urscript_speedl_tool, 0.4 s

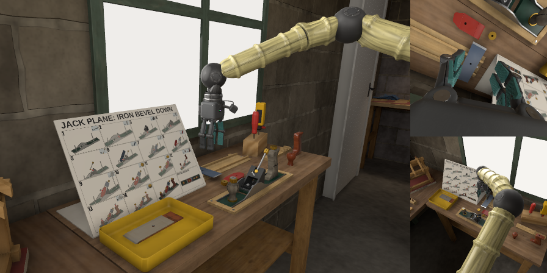R 33 290 1015, 1 100 -1, -48 0 -88, 66. Base. Camera 426, 1 26 97, 100 -3 0

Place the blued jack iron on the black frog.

speedl(in_tool([-0.100, -0.062, 0.047, 0.00, 0.00, 0.35]), a=5)
rq_move(106)
set_base([0.000, 0.000, 0.000])
